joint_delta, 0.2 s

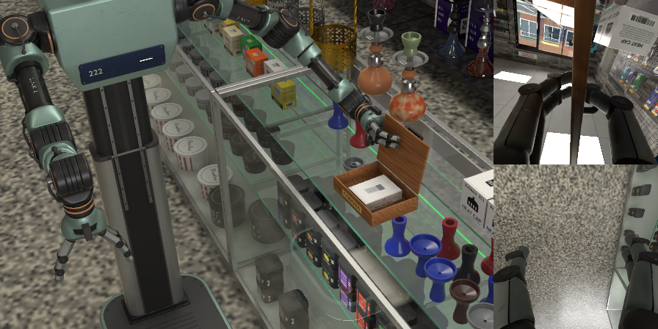R joints 58 0 58 0 -116 -90, 657 -237 1190, 0 0 -100, 0 100 0, 126, tips 0 -75 146, 12 74 147, -12 74 147. L joints -28 55 59 32 51 -50, 417 662 1065, 100 4 0, -4 98 -17, 0, tips 0 8 145, 12 -9 146, -12 -9 146. Torso joints 912. Camera 1886 -327 2253, -77 28 -58, 39 92 -7

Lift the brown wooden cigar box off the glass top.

R499500501500500500500 L485511517522496500500t500475485i500523488m500523488
